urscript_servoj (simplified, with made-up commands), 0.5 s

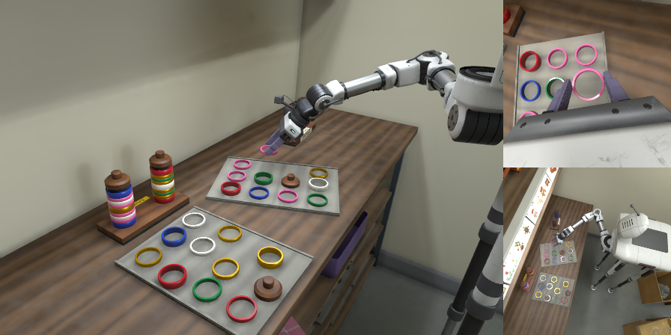R joints 68 97 -102 119 -109 40 31, 782 -5 84, 56 32 -77, 49 -87 0, 59. Torso joints 644. Base. Camera 241 943 588, 48 -74 -47, -83 -55 3
servoj([1.1919, 1.6855, -1.7736, 2.0711, -1.9089, 0.7029, 0.5436])
rq_move(119)
set_torso([0.644])
set_base([0.000, 0.000, 0.0000])

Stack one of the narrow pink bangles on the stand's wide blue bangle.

servoj([1.3300, 1.7628, -1.6392, 1.9387, -1.5135, 0.7503, 0.1599])
rq_move(127)
set_base([0.000, 0.000, -0.0001])
